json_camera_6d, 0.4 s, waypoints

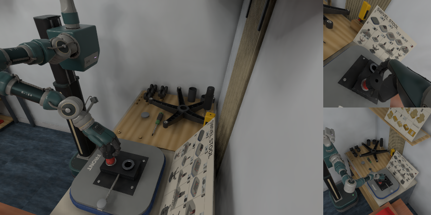R -214 171 708, -3 82 57, 96 18 -21, 45, tips 15 17 125, 23 77 125, 6 76 125, -10 40 60, -21 40 54. Base. Camera 1429, 2 -82 -57
{"arm": {"position": [-0.214, 0.171, 0.708], "rotation": [0.279, -0.538, 0.796, 0.960, 0.182, -0.213], "gripper": 0.045, "thumb": [0.015, 0.017, 0.125], "index": [0.023, 0.077, 0.125], "middle": [0.006, 0.076, 0.125], "ring": [-0.010, 0.040, 0.060], "little": [-0.021, 0.040, 0.054]}, "base": [0.000, 0.000, 0.000]}

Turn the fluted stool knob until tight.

{"arm": {"position": [-0.214, 0.171, 0.710], "rotation": [0.776, -0.343, 0.529, 0.630, 0.458, -0.627], "gripper": 0.030, "thumb": [0.019, 0.057, 0.111], "index": [0.021, 0.054, 0.120], "middle": [0.005, 0.056, 0.119], "ring": [-0.010, 0.041, 0.057], "little": [-0.022, 0.041, 0.051]}, "base": [0.000, 0.000, 0.000]}
